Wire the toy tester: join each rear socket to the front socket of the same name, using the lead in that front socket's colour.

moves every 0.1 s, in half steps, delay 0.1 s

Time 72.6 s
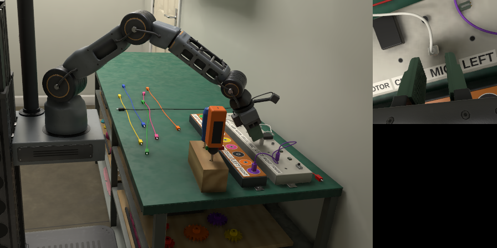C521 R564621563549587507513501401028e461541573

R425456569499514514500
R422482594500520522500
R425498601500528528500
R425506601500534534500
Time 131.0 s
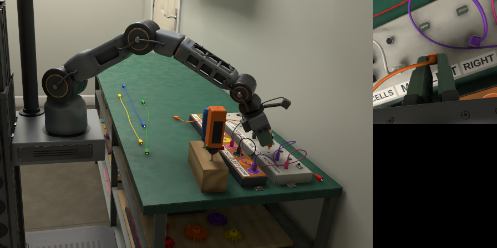C521 R572625550550587503507500400011e470553567

R502508502502500500500
R502510500
R500510500
R498510500
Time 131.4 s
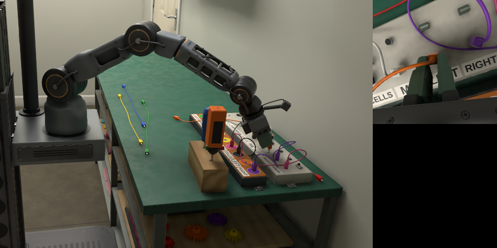C521 R573627550550587504507501400011e471554566

R500512500
R500514500
R500518500
R500526500
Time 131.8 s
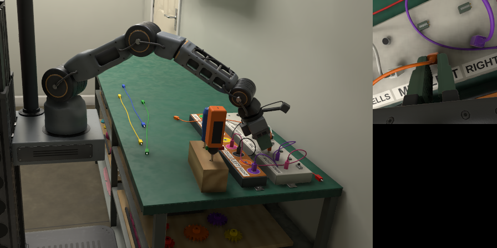C521 R572629550550586504507501400011e471554566

R500534500
hold
hold
R500514502
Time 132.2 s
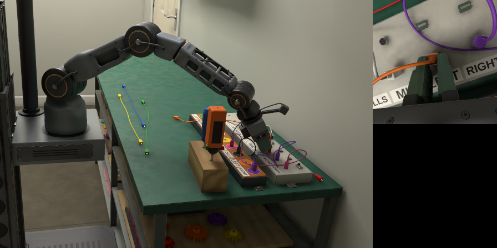C521 R573630550552586504507500400011e471555566

R500502502
R500498502
hold
hold
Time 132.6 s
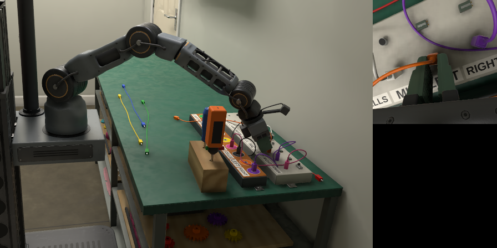C521 R573630550550587504506500400011e471555566

R498498500500500500517
hold
hold
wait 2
R500500500
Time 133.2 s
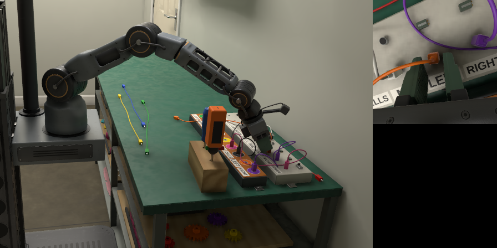C521 R572630550550587504506500400028e471555566

R496490500
R488470499
R476440500500502504500
R462412505499506512500
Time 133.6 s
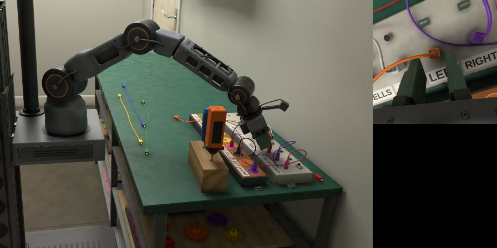C521 R570623550549587503506501400028e468550567

R451408521500512524500
R441424546501522538500
R438452564501528548500
R441474572504532554500
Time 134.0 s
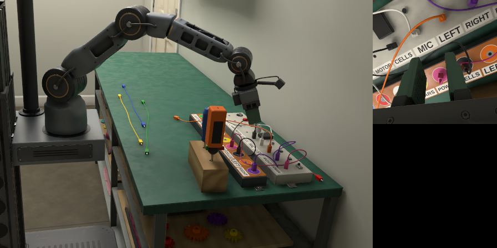C521 R558607559526597499491501400028e463543573

R443490572508534558500
R445498572512534557500
R445502574516532555500
R443504574520532555500
